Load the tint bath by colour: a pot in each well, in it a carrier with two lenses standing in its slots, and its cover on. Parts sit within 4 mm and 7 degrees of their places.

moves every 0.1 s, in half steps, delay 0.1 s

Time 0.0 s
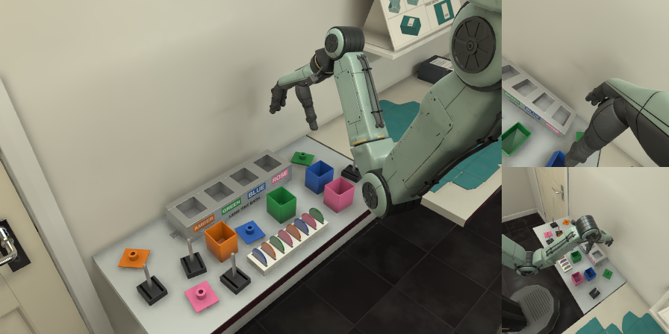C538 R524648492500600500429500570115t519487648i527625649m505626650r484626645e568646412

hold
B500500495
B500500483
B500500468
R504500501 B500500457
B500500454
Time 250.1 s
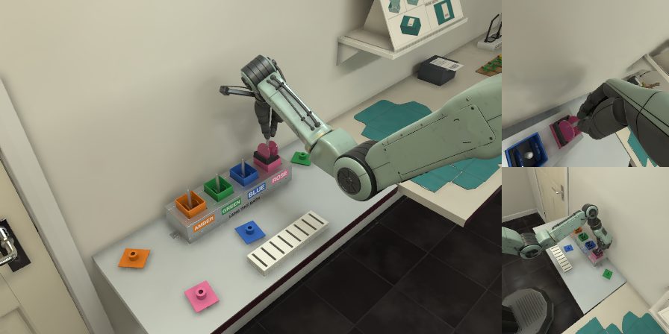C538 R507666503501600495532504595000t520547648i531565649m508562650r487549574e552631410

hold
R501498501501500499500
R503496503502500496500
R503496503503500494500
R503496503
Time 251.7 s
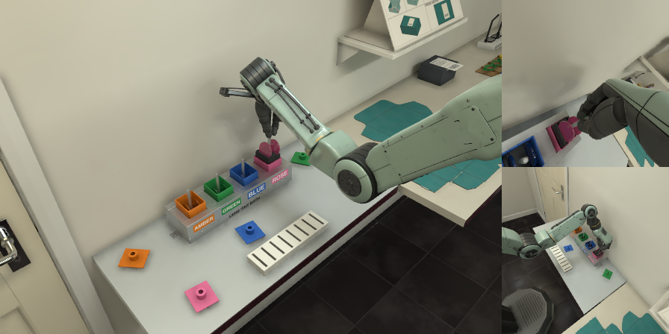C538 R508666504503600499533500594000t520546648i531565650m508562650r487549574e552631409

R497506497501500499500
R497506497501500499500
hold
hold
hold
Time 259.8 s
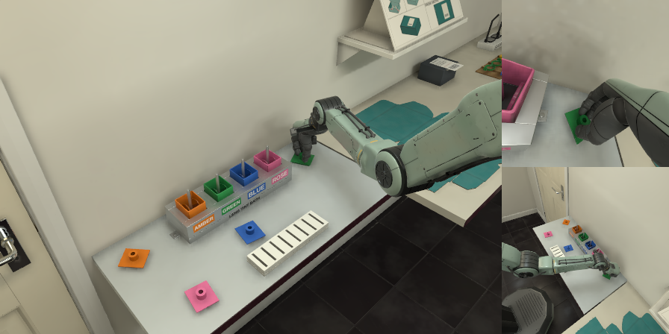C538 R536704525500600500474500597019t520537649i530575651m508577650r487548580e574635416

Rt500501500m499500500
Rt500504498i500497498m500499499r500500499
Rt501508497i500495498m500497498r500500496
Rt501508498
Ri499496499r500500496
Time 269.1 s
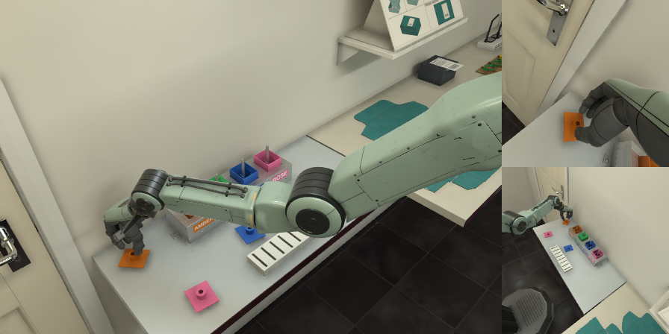C538 R418696423500600500419500559030t520531649i531580650m508581649r487548580e526625382

hold
hold
hold
hold
R500508500
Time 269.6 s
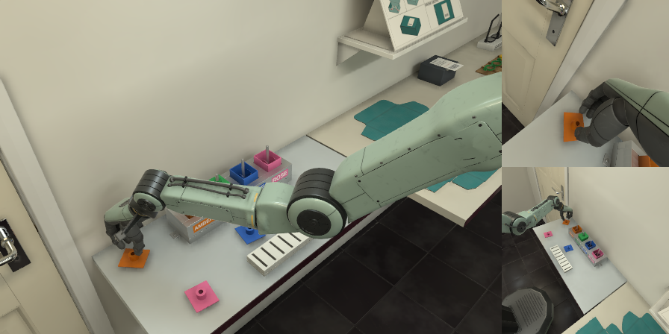C538 R418696423500600500419500559030t520531649i531580650m508581649r487548580e526625382

R499518499
R499524499
R497526500
R499524501
R500518500
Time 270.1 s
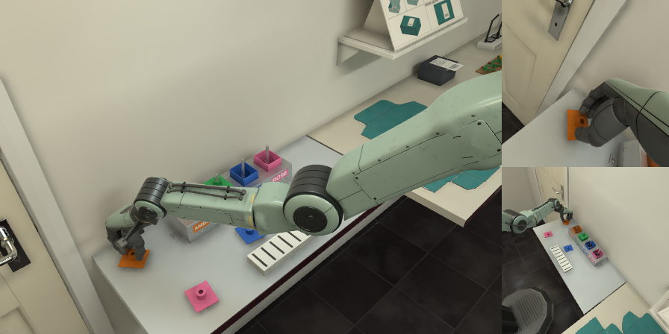C538 R417702423500600500419500559030t520531649i531580650m508581649r487548580e524623383

R501512499
hold
hold
hold
Rt500503500i500498500
Rt500506500i500495500m500496501
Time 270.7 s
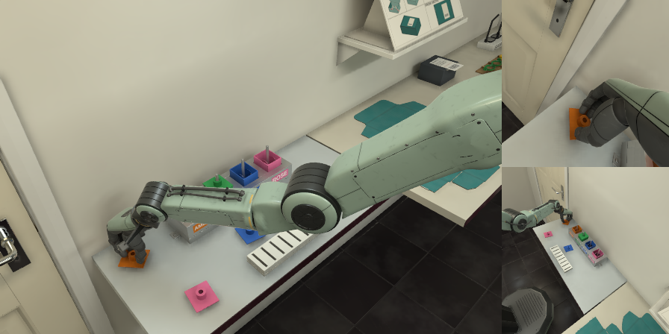C538 R418704423500600500419500559030t520532649i531580650m508581649r487548580e523623383

Rt500506500i500495500m500492501
Rt500506500i500495500m500495500
Ri500496500m500495500
Rt500503499i500499500m500498499
Rt500507497i499498499m500496498r500501497
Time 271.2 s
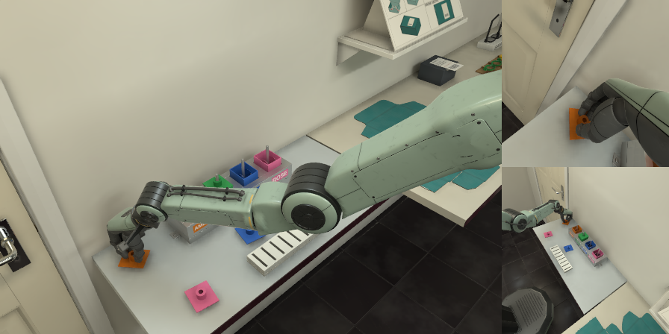C538 R418704423500600500419500559017t520538649i531574650m508575651r487548580e523623383

Rt501512496i499496498m500495497r500500496
Rm500494498
Rm500494498r500500497
Ri499496499r500500497
Rr500500497
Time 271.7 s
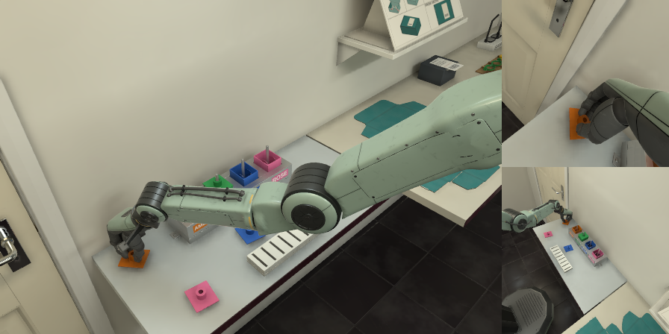C538 R418704423500600500419500559015t520540648i530573649m508575650r487549574e523623383

Rr500501497
R500494500t500511497r500501497
R501476501
R504454504499502499500r500501497
R515434513499508499500
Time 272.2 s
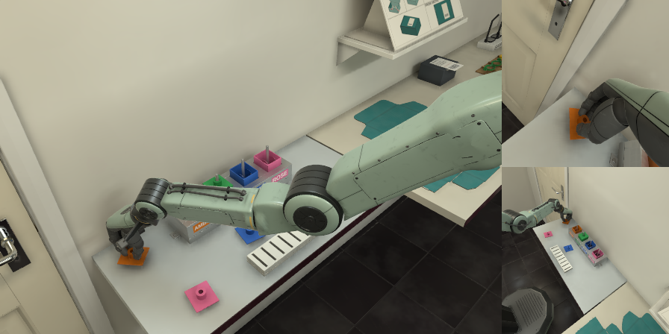C538 R418699424500600500420500559015t520540648i530573649m508575650r487550570e525625382

R525420523500514500500
R542418538501524499500m500493497r500502499
R558418552501538499500
R572426564499546499500
R579436571499550499500
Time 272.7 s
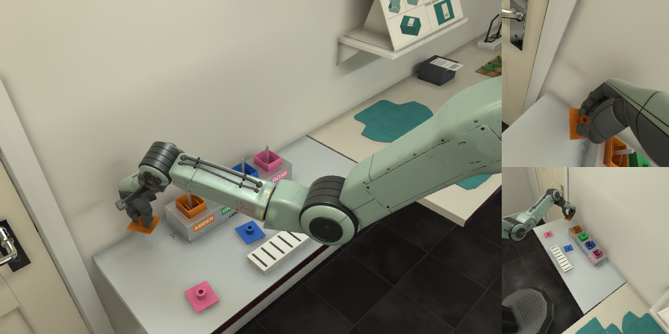C538 R431677435499600500439500579015t520540648i530573649m508574650r487552567e533631383

R583448576500554497500
R584464577500558497500
R572482567500548497500
R550500546500530497500
R529508525500514497500
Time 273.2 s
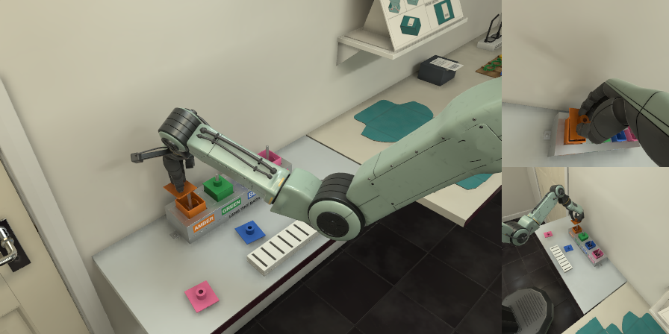C538 R450669453499600499478500598015t520540648i530573649m508574650r487552567e537632387

R512506510
R501502501501502499500
hold
R500500500501500499500
hold
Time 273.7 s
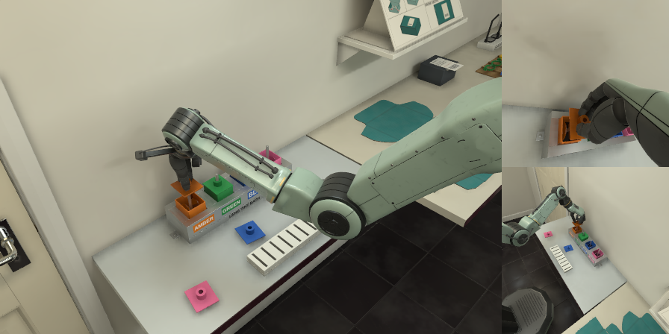C538 R452670454500600500481500598015t520540648i530573649m508574650r487552567e537632388

hold
hold
R500508500501502501500
R500518500
R501528499500502500500
R500534500
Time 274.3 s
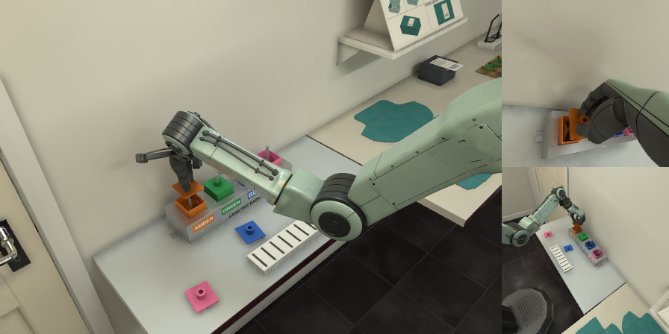C538 R452673454500600501482499598015t520540648i530573649m508574650r487552567e538633387

R501538499508500500500
R501534499516500499500
R501524499
R500512500
R500506500503500500500
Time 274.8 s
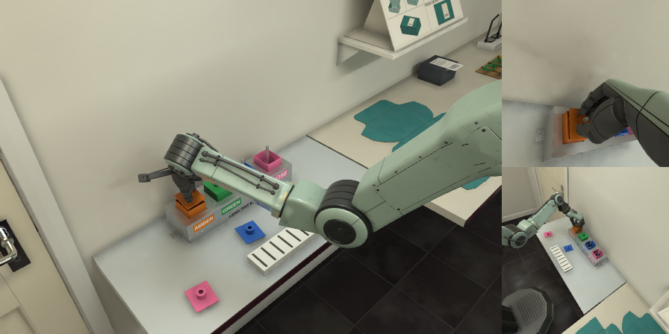C538 R452681454501600507482493598015t520540648i530573649m508574650r487552567e539635385

hold
R500500497499500501500
hold
R500500497497500500500
R501502499494500500500
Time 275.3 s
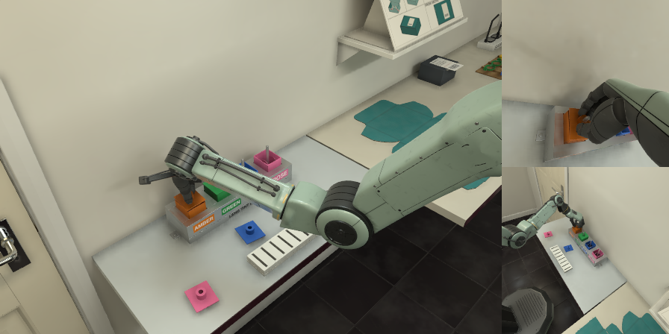C538 R452682454500600507482493598015t520540648i530573649m508574650r487552567e540635384

R500502503493500501500
R501504504493500501500
R501504504494500500500
R500504503494500500500
hold
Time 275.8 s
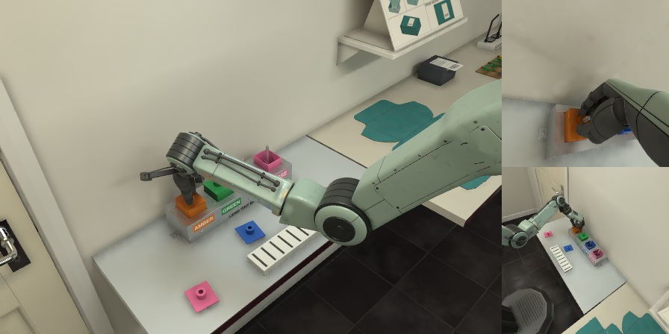C538 R452683454500600501482499598015t520540648i530573649m508574650r487552567e539634386

hold
hold
Rt500505499i500498500m499497499
R500502500t501500500i500499500m500499500
Rt500499500i500501500m500501500
hold
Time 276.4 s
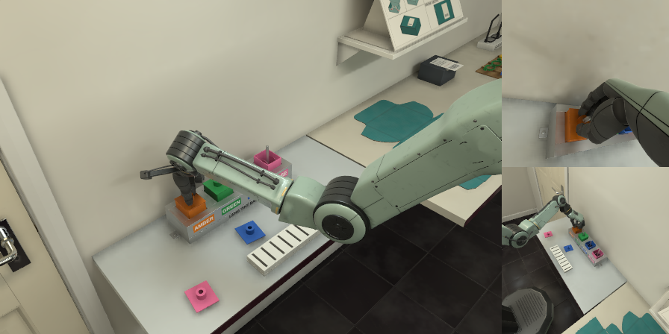C538 R452683454500600500482500598017t520538649i530573650m508575650r487552567e539634387

Rt500500499i500502500m500501500
Rt500499500m500501500
R501496499t500495500i500505500m500505500r500500501
R501478499t500494500m500505500r500498505
R500456500i500504500m500503500r500499506
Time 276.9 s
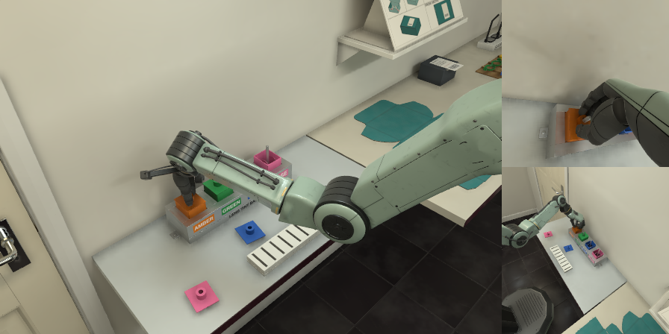C538 R453682454500600500482500598025t520535648i530578650m508579650r487552568e539634386

R500424497r500499506
R502402490r500499506
R510426455500494500500r500498505
R516470418500488500500r500498504
R521518397499486499500
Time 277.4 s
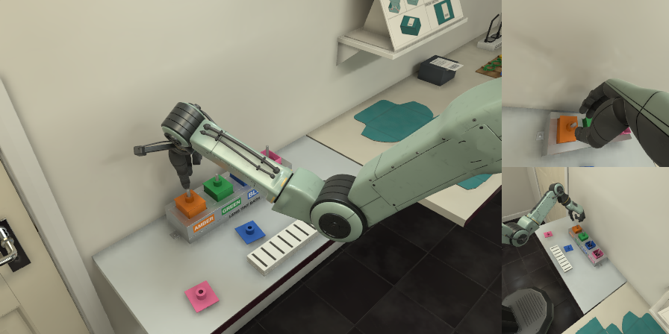C538 R454664447499600501479499598030t520532648i530580650m508581650r487549578e540636383

R521550394499486499500
R519566396499486499500
R521566397499486499500
R521564397499486499500
R521564397499486499500
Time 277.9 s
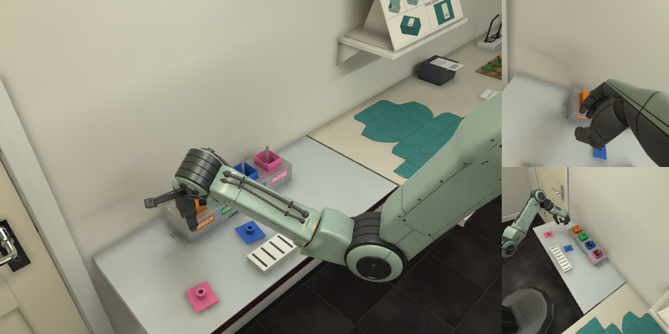C538 R459678419500600501466499594030t520532648i530580650m508581650r487548580e555646369

R521564400497486500500
R519564407499486501500
R513556432500490500500
R508544459
R503524480
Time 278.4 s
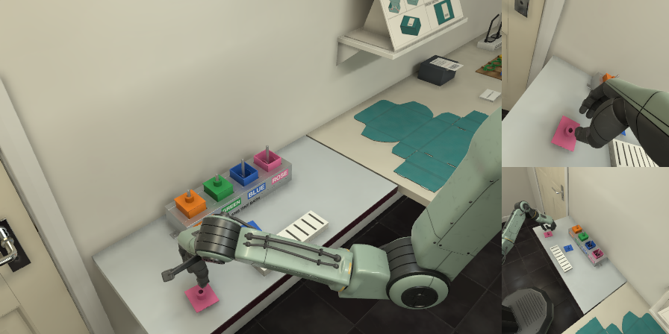C538 R464694395500600501456499590030t520532648i530580650m508581650r487548580e567650362

R502508496497500500500
hold
hold
hold
hold
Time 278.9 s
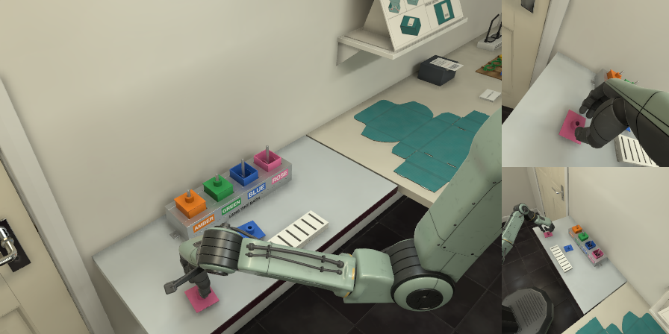C538 R464696394500600500456500590030t520532648i530580650m508581650r487548580e567650362

hold
R500508500
R500516500
R500524500
R499528499
R499526499
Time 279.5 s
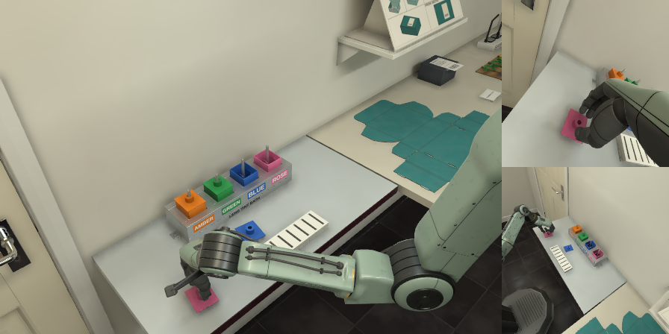C538 R464700394500600500456500590030t520532648i530580650m508581650r487548580e567650362

R500518500
R500510500
hold
hold
hold
Rt500502500i500497500m500496499
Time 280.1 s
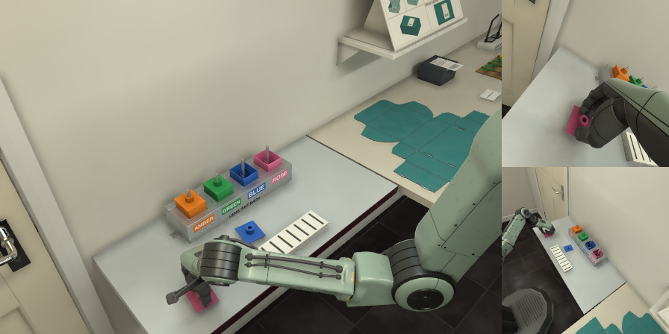C538 R464704394500600500456500590030t520532648i530580650m508581650r487548580e567650362

Rt500506500i500496500m500495499
Rt500508500i500496500m500495500
Rt500503500i500496500m500496500
Rt500502500i500496500m500496500
Rt500499500i500501500m499500500
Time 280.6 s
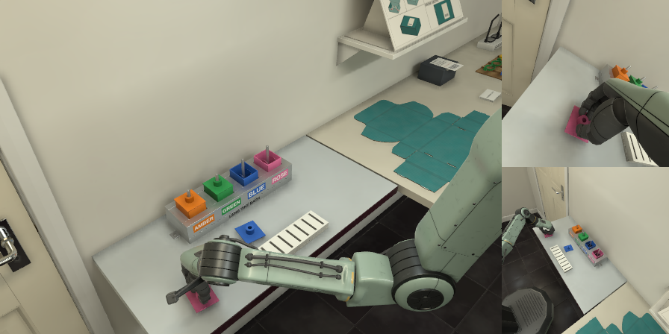C538 R464704394500600500456500590018t520537648i531574650m508574650r487548580e567650362

Rt500504499i500499499m500499499r500500499
Rt500506498r500500496
Rt500504499
Ri500498500m500498500r500500496
Rt500504499m500497499r500500497
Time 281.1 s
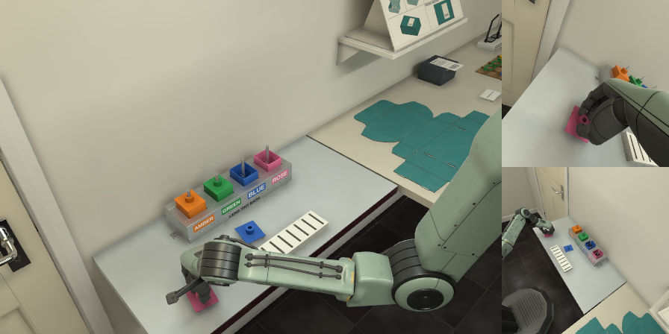C538 R464704394500600500456500590017t520539648i531574649m508575649r487548575e567650362

Rt500506499i499497500m500496499r500500497
Ri499497499r500501497
Rt500507499i499496499m500496499r500501497
Rt500508498m500495499r500501497
Rr500501497
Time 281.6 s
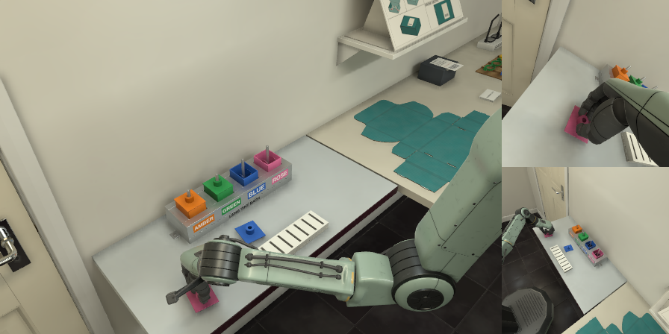C538 R464704394500600500456500590015t520539648i530573650m508573650r487549570e567650362

Rt500509498i500496499m499495498
Rr500501498
Rr500502499
Ri499496499m500495498
R503490503t501509497
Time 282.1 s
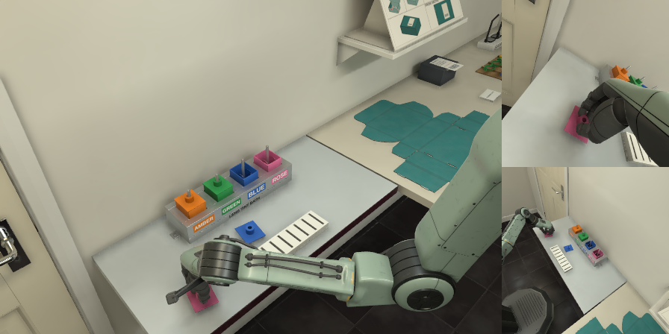C538 R464704394500600500456500590014t520540648i531573650m508573650r487552567e567650362

R503470506t501511497i499495499m500494498
R514458526500498500500
R533456557500496500500t500511497i499494498
R549460583500496500500m500493497
R554464595500496500500
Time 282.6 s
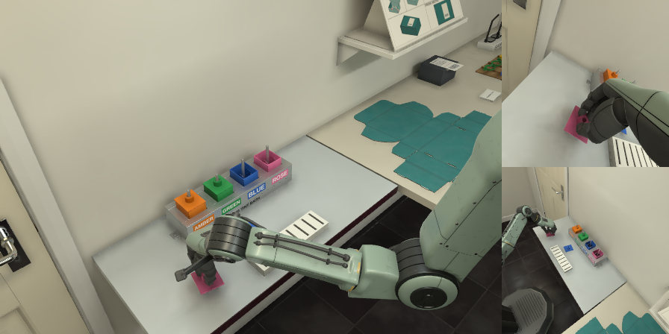C538 R471694405500600500454500589014t520540648i531573650m508573650r487552567e572651364

R554468597501496499500
R553470599501496499500
R551470600501496499500
R550470602500496500500
R546468603500496500500
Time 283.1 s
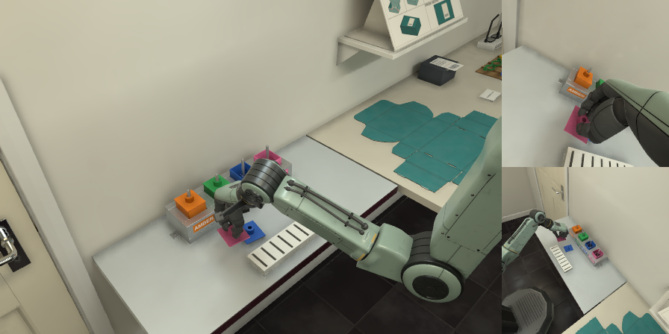C538 R485685433500600499450501587014t520540648i531572650m508573650r487552567e577652369

R541470604503496500500
R540470606503496500500
R536470607501496499500
R534470608501496499500
R531472608
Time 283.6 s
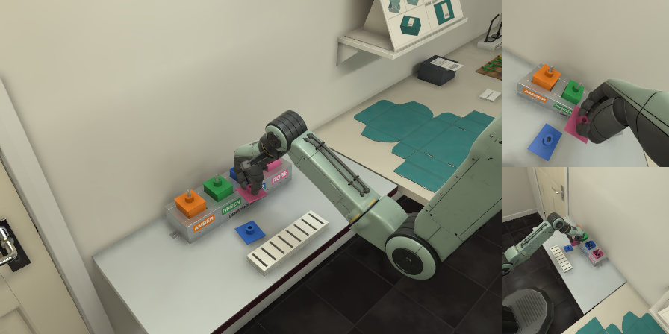C538 R496677462500600500446500584014t520540648i531572650m508573650r487552567e572649381

R527472610500496500500
R524470609
R526472608503496500500
R526476605503496500500
R521484588
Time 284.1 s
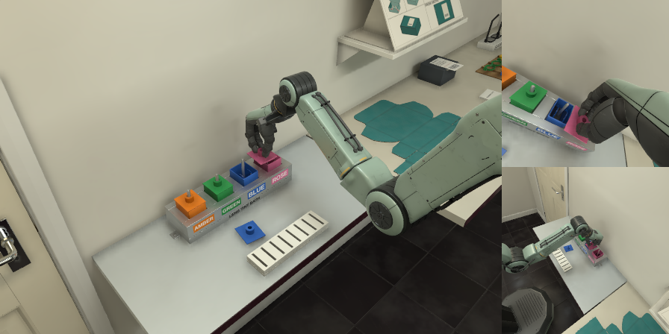C538 R503670493500600499443501582014t520540648i531572650m508573650r487552568e567641402

R516498563501498501500
R508506534
hold
R500500500
R500500497
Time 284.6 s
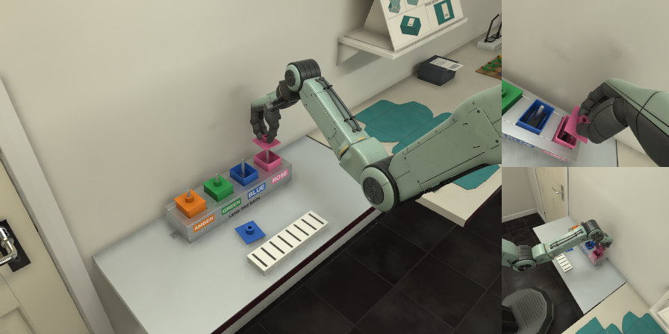C538 R505670502500600500442500581014t520540648i531572650m508573650r487552568e566637408

R501500499501500499500
hold
hold
R499500499
hold
hold
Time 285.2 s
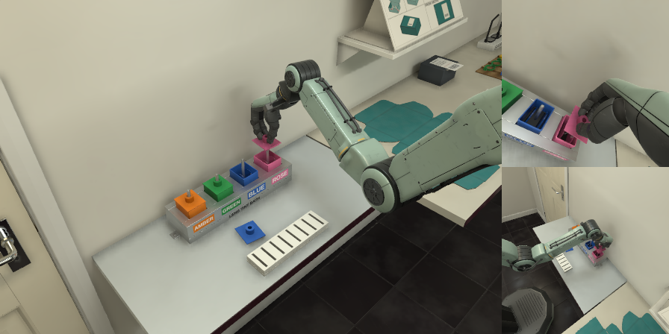C538 R506670502500600500442500581014t520540648i531572650m508573650r487552567e566637408

hold
R500500500499496501500
R501500501499492501500
R503500500500492500500
R503502500499492499500
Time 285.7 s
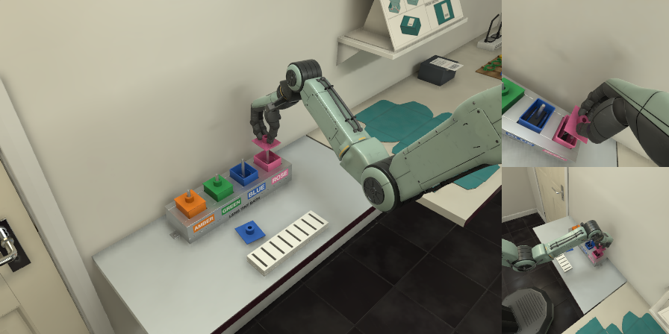C538 R506670502500600500438500579014t520540648i531572650m508573650r487552567e567637408

R500510500
R500520500
R499530499
R500534500
R499536499500502494500
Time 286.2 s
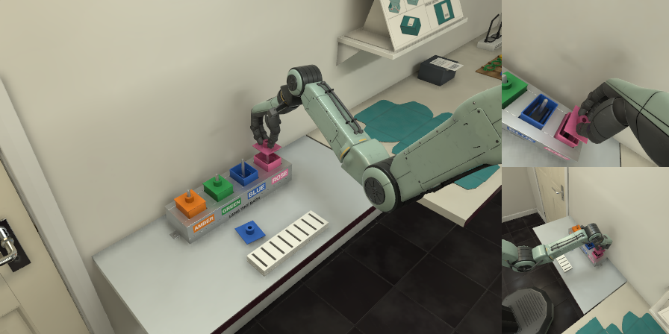C538 R506676502501600499437501577014t520540648i531572650m508573650r487552568e567638408

R497532497500504486500
R497522497500502489500
R499512499
R500506500
hold
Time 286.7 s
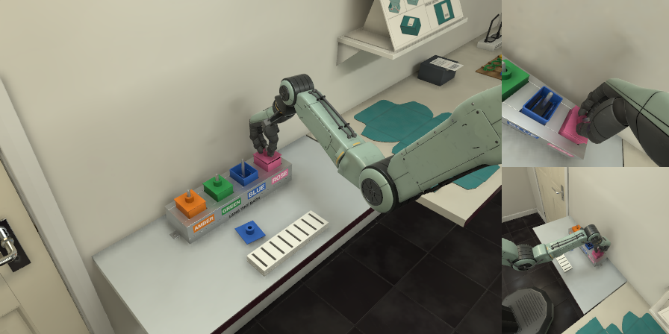C538 R506682502507600499438505578014t520540648i531572650m508573650r487552567e566637408

R499500501
R497500500500500503500t499511497i499495499m500494498
R497500500501500504500
R500502500501500504500
R503504500500500506500
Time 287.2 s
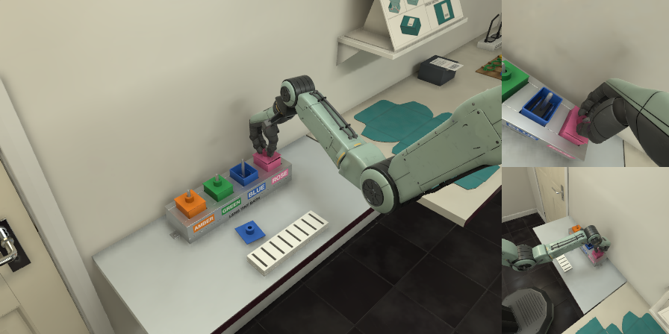C538 R505682502505600499438503578014t519540648i531572650m508573650r487552567e566638407

R504504499498500507500t500509498i500496499m500494498
R503504500500498506500m500495498
R503504500501498504500t500508498i499497499
R503502500500498503500t500507498i499498499m500496498
Rt500506498m500497499
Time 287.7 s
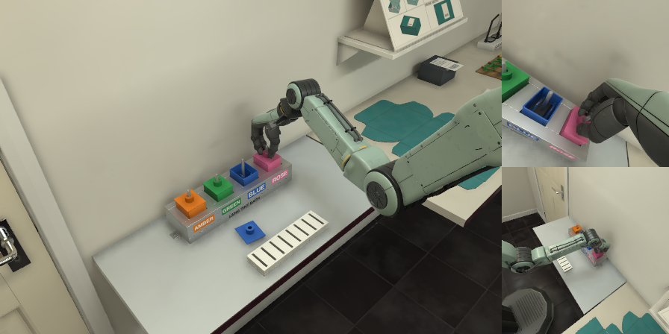C538 R506683502500600499437501577014t519540649i531572650m508573650r487552567e568639406

Rt500505498i500498499r500499501
Rt500506498m500496498
Rm500496499
R499502499t500502500i500499500m500499500r500501500
Rt500499500i500501500m500501500r500501499
R500502500
Rt500499500i500501500m500501500
R500502500t500499500i500502500m500501500
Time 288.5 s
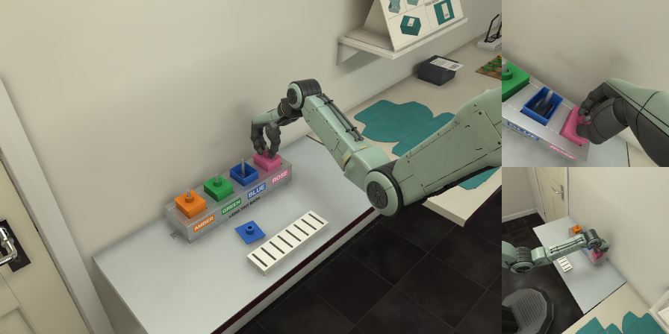C538 R506683502500600499437501577017t519538649i531574650m508574650r487552568e568639407

Rt500497500i499504500m500504500
R500498500t500494500i499506500m500508500r500498503
R500478500i500505500m500506500r500497507
R500454500m500502500r500497508
R499424499r500499507
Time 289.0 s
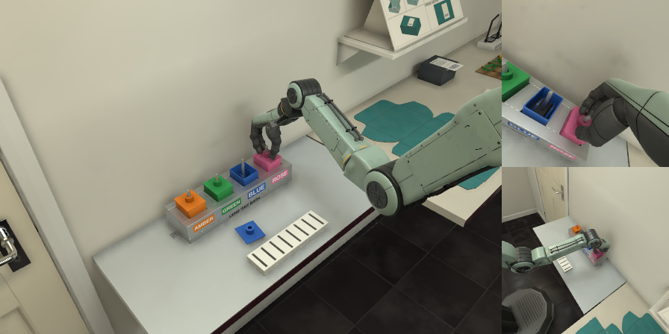C538 R506680502500600499436501577030t519532649i531580650m508582650r487549573e568638407

R497404491r500500505
R490426457
R482470420500502500500r500500502
R477516400
R476548396499502499500
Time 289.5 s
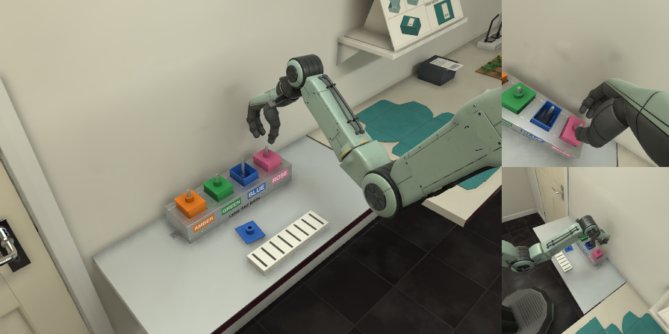C538 R503664490499600500437499578030t519531649i531580650m508581650r487549579e568642399

R477564398
R477566400
R477566400499502501500
R476564399
R477564403500502500500
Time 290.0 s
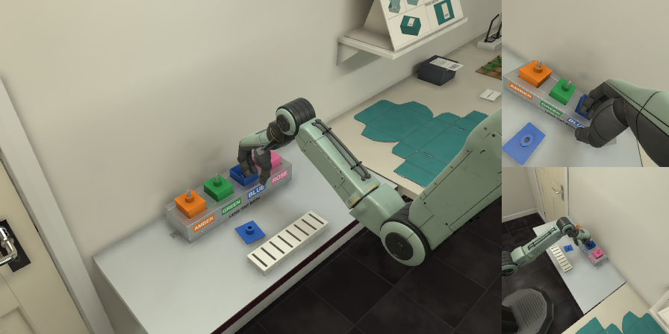C538 R497682462500600500439500579030t519531649i531580650m508581650r487549580e575650378

R478564410
R485554435
R492542460
R496524482
hold
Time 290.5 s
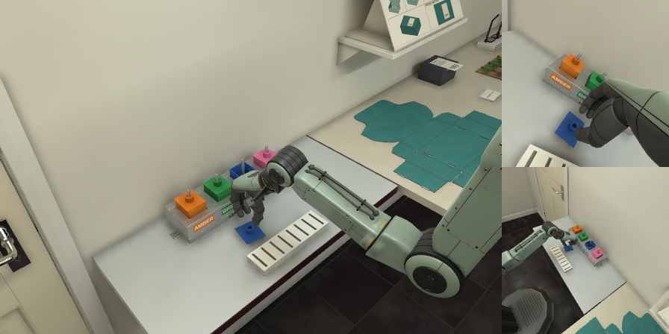C538 R492696444500600500439500579030t519531649i531580650m508581650r487549580e581652369

R500500500
hold
hold
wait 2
R500508500
R500518500
